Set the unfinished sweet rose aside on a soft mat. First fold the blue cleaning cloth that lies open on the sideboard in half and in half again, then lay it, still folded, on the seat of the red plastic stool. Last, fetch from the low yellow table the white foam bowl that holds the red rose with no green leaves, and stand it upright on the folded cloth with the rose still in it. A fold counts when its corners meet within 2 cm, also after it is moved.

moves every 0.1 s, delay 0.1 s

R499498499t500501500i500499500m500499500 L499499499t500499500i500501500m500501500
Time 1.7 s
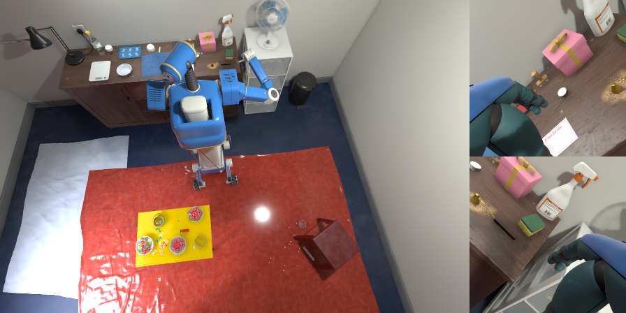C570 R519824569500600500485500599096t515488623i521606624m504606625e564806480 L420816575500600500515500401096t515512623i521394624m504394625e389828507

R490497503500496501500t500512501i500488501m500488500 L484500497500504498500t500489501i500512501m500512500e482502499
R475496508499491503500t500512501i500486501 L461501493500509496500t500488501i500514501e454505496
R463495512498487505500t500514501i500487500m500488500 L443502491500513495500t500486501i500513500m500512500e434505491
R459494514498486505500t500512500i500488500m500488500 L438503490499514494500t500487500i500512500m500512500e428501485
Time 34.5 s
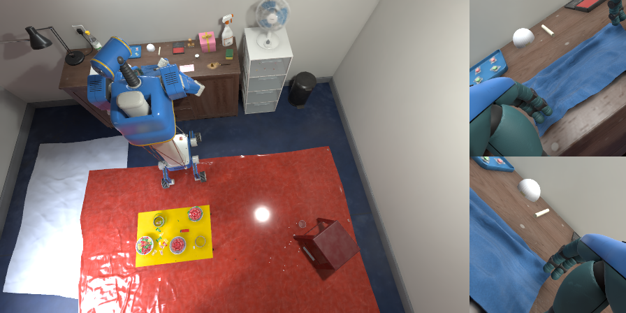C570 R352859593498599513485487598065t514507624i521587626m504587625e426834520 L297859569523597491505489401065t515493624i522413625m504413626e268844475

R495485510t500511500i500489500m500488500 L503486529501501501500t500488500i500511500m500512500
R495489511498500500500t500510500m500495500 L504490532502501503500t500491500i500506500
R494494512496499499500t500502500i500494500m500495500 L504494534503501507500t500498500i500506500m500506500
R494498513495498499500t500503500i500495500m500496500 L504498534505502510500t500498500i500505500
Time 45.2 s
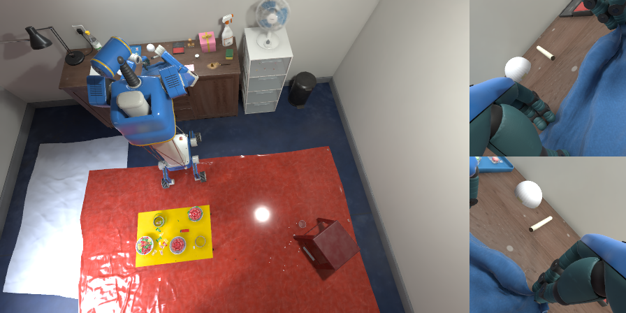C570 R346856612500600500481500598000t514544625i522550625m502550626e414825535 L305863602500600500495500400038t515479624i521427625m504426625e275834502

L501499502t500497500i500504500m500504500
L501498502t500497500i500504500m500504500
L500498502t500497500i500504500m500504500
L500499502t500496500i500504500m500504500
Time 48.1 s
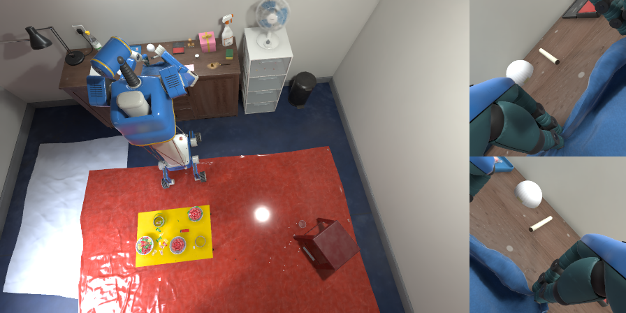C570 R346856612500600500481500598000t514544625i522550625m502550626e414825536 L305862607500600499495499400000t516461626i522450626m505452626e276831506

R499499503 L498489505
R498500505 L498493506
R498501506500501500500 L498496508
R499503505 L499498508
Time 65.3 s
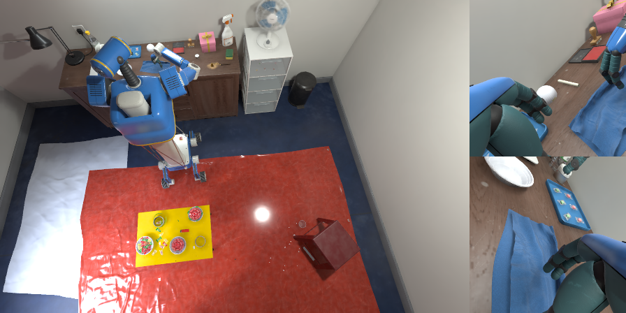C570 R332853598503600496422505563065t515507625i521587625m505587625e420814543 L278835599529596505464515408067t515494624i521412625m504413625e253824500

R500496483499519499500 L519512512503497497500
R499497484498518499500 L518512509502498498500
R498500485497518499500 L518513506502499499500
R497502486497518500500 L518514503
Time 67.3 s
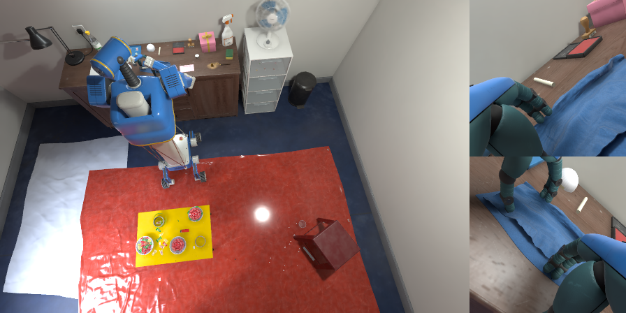C570 R329862579496599485495515599065t515507625i521587625m504587625e409828532 L302861607532594510468521408066t516493624i521412625m504413625e270834500

Lt499500501
L500500499
L498500499
Rm500501500 L497500499t499501500
L497500499
L496500499
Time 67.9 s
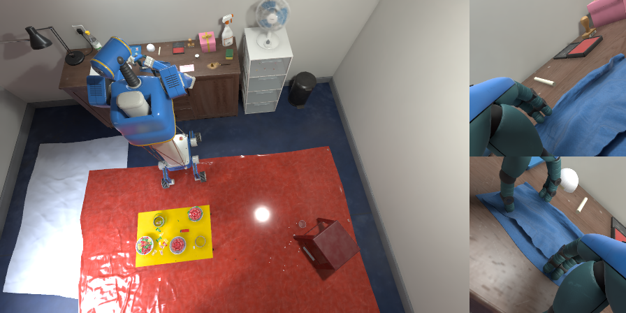C570 R329862579496599485495515599065t515507625i521587625m504587625e409828532 L301861607532594510468521408065t516492625i521412625m504413625e269834500

L496500499t498502499
L496500499
L496500499t498503499
L497500499
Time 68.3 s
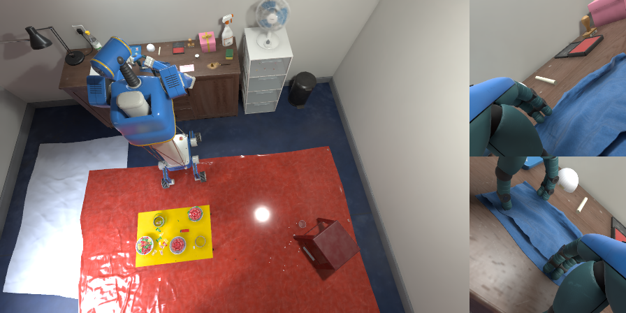C570 R329862579496599485495515599065t515507625i521587625m504587625e409828532 L300861607532594510468521408065t516493624i521412625m504413625e269833499

hold
Lt497502500
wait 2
R502493498 L499493499
R503485497 L497485498
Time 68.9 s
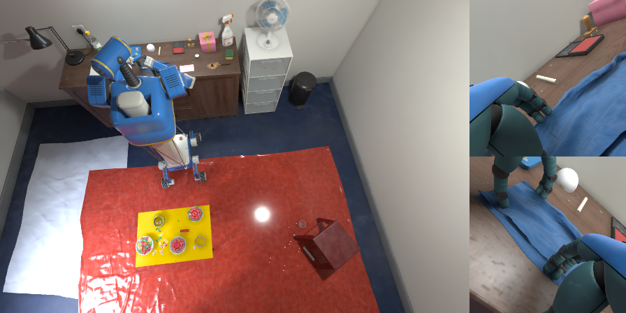C570 R329862579496599485495515599065t515507625i521587625m504587625e409828532 L299861607532594510468521408066t516493624i521412625m504413625e268833499

R507477499 L492477496t499501500
R512473503 L487472493t501499500
R518472507500499500500 L482470490e489495499
R520473511500497501500 L478470488499501500500t502499500e487494499
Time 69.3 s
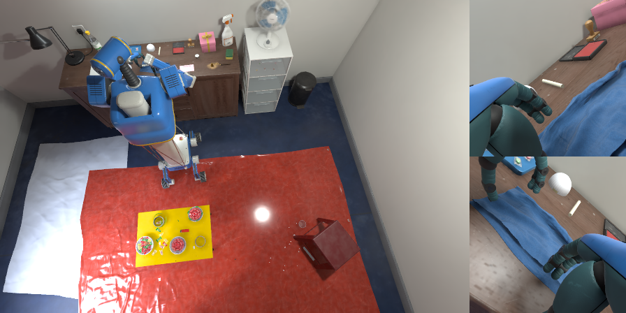C570 R331854579496599484495515599066t515507625i521587625m504588625e411827534 L295854605532594510468521408068t513495624i521412625m504413625e265832499

R520478513501491502500 L477473487498502502500
R519484515502485502500 L477476487497503503500
R519488516503482502500 L477478487496504503500
R519490516503481503500 L477480486496504503500
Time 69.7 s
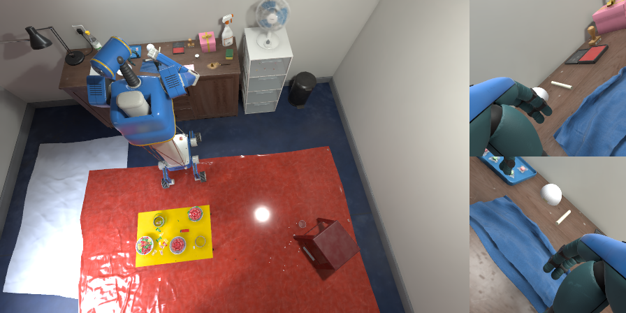C570 R339846585496599485483514597066t515507625i521587625m504588625e419823536 L286843600530595507465518408067t515494624i521412625m504413625e259829498

R519490515503481503500 L477480486496504504500
R519490515503482503500 L478480486496504504500
R518490515503482503500 L478480486496504503500
R518491515502482503500 L478481486497504503500
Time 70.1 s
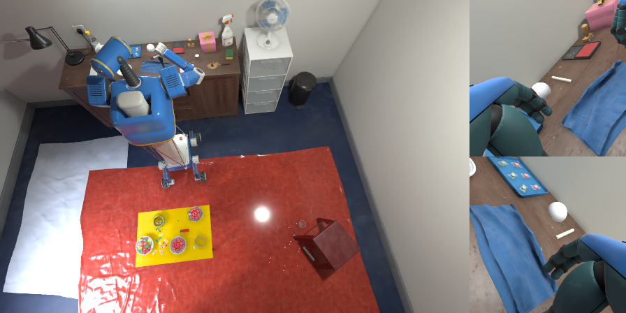C570 R347842592496599488456509590066t515507625i521587625m504588625e429819537 L276835594526597500459511409067t515494624i521412625m504413625e251824498

R519490516502481503500 L477480487497504503500
R519490516503481503500 L477480487496503504500
R519490516503481503500 L477480486496503504500
R518491515503483502500 L479481487496503503500
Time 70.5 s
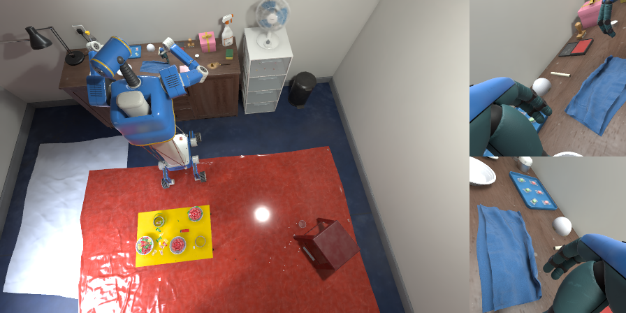C570 R354838599494599490434504575066t515507625i521587625m504588625e436814537 L266828589521598494454504411067t515494624i521412625m504413625e245819498

R511493509502489502500 L486487491498503502500
R504496503
hold
hold
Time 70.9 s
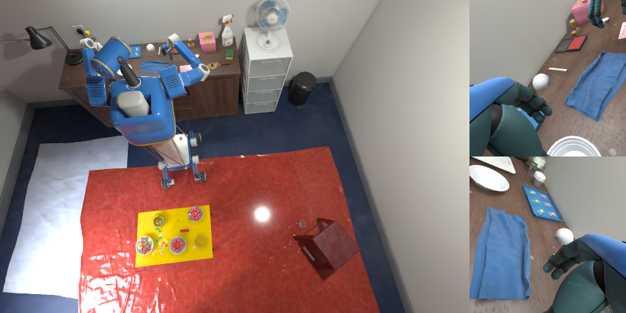C570 R359836603493599492422500563066t515507625i521587625m504588625e438811538 L260823585518598490451500413067t515494624i521412625m504413625e241815498

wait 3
R500499498
L501499499
hold
hold
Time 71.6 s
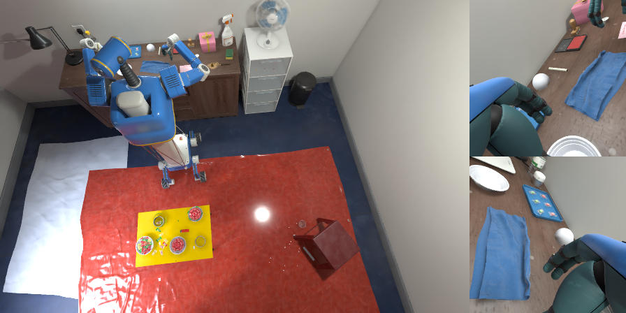C570 R359836603493599492422500563066t515507625i521587625m504588625e438811538 L260823585518598490451500413067t515494624i521412625m504413625e241815498

R497503497501507499500t500511500i500488500m500488500 L501498499
R493507495501514498500
R491508493502518498500t500511500i500489500m500488500
R491507493502518499500t500509500i500495500
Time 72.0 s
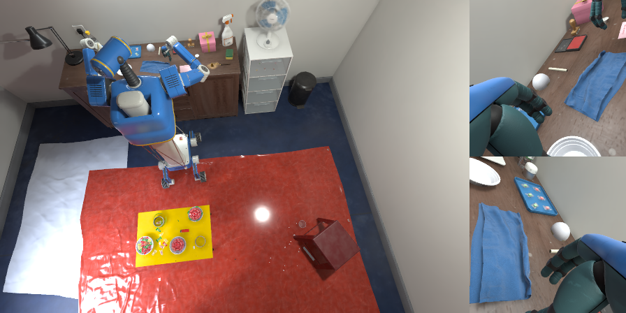C570 R357838602494600493431501572046t515516625i521577626m504577626e438813537 L260823585518598490451500413067t515494624i521412625m504413625e241815498

R491508493502518499500t500503500i500495500m500495500
R491508493502518499500t500503500m500496500
R492508493502518499500t500503499i500496499m500498499
R491508493501518499500t501513497i500491498m500495498
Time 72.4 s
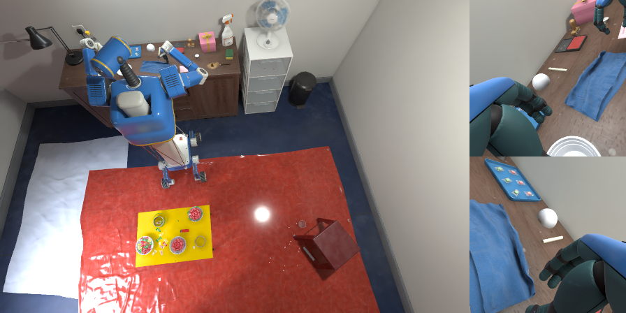C570 R353842599494600498455499589033t515522625i521570625m504571625e433819534 L260823585518598490451500413067t515494624i521412625m504413625e241815498

R491507494501518498500t500501500i500500501m500499500
R491507494502518498500i500503501m500501501
R491507494502517499500
R492508493502517499500e482507500
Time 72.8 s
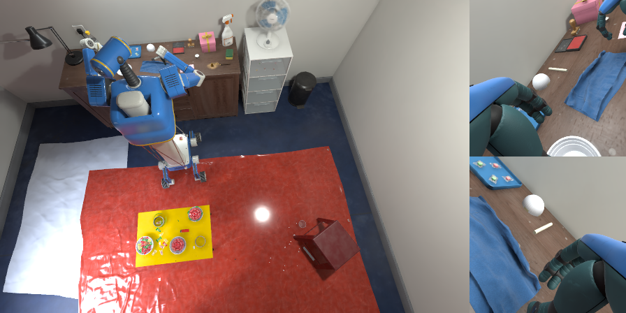C570 R349846597496600501477498597030t515525624i521570626m504570625e428822534 L260823585518598490451500413067t515494624i521412625m504413625e241815498

R492508493502518498500
R491508493502518498500
R491508494502518499500
R492508494502517499500
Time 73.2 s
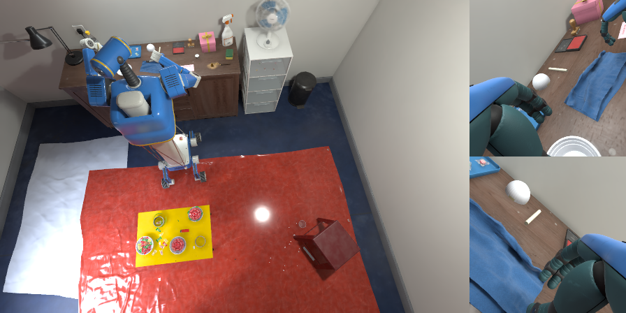C570 R345849595499600504502496600032t515524624i521571626m504570625e420826533 L260823585518598490451500413067t515494624i521412625m504413625e241815498

R494511494501515499500
R495513496501512499500
R498517497500507499500
R499519498
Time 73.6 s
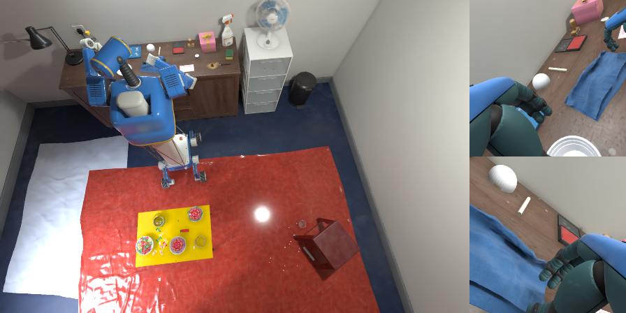C570 R342856593501600506523494597032t515523624i521571626m504570625e411829531 L260823585518598490451500413067t515494624i521412625m504413625e241815498

R501517499
R501513499
R501510499
R501508499e502500500
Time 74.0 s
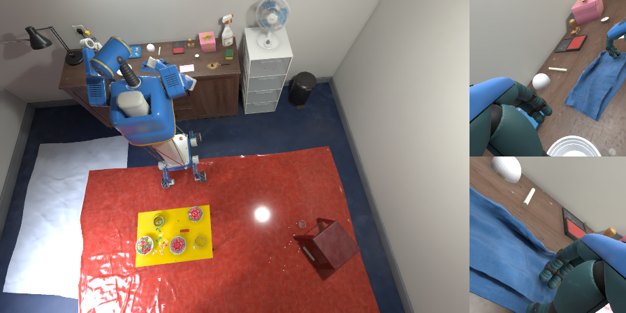C570 R342862593502600506523494597032t515523624i521571626m504570625e411831530 L260823585518598490451500413067t515494624i521412625m504413625e241815498

R501504500
hold
hold
hold
R501502500499500500500
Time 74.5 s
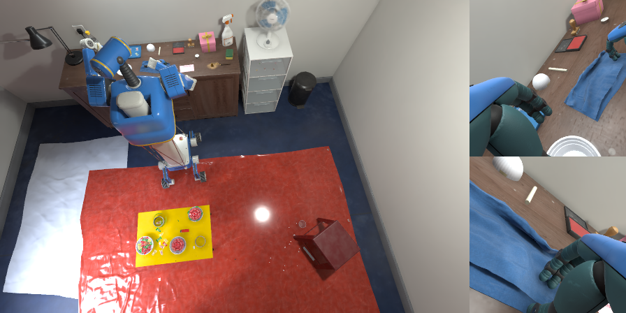C570 R342863593501600506523494597032t515523624i521571626m504570625e411830530 L260823585518598490451500413067t515494624i521412625m504413625e241815498

R502503500497500501500
hold
hold
Rt501500500
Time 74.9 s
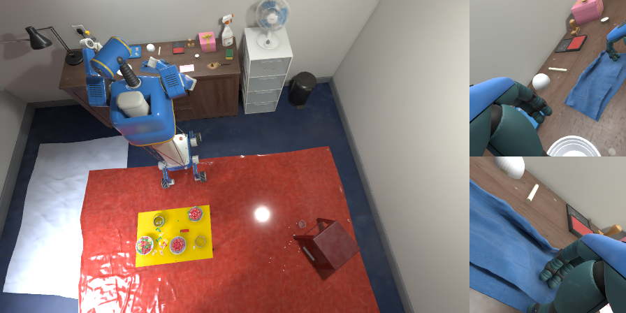C570 R342863593500600503522497597032t515524624i521571626m504570625e411830530 L260823585518598490451500413067t515494624i521412625m504413625e241815498

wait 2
R501502498t501504500i500494500m500495500
R501502496501500499500
R500503495t500504500i500494500m500495500
R500503496t500504500i500495500m500495500
R501503496501500500500
